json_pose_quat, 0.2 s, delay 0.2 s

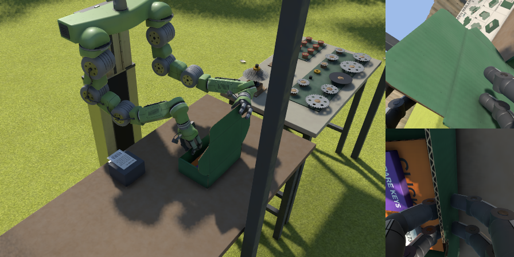R 512 -52 837, 23 18 -96, -97 3 -23, 0, tips 18 -6 145, 18 7 145, -18 7 145, -18 -6 146. L 663 52 1027, 39 -92 -2, -53 -20 -82, 77, tips 18 47 146, 18 -46 147, -18 -46 146, -18 46 147. Base. Camera 1311 -1050 2002, -49 60 -63, 77 64 1
{"right": {"position": [0.512, -0.052, 0.837], "rotation": [0.147, -0.696, 0.703, -0.020], "gripper": 0.000, "thumb": [0.018, -0.006, 0.145], "index": [0.018, 0.007, 0.145], "middle": [-0.018, 0.007, 0.145], "ring": [-0.018, -0.006, 0.146]}, "left": {"position": [0.663, 0.052, 1.027], "rotation": [0.071, 0.342, -0.627, 0.696], "gripper": 0.077, "thumb": [0.018, 0.047, 0.146], "index": [0.018, -0.046, 0.147], "middle": [-0.018, -0.046, 0.146], "ring": [-0.018, 0.046, 0.147]}, "base": [0.000, 0.000, 0.000]}

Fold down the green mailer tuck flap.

{"right": {"position": [0.513, -0.052, 0.835], "rotation": [0.146, -0.696, 0.703, -0.020], "thumb": [0.019, 0.018, 0.130], "index": [0.018, -0.028, 0.122], "middle": [-0.018, -0.028, 0.121], "ring": [-0.018, 0.030, 0.120]}, "left": {"position": [0.655, 0.057, 1.027], "rotation": [-0.038, 0.238, -0.668, 0.704], "thumb": [0.018, 0.046, 0.146], "index": [0.018, -0.047, 0.147]}}
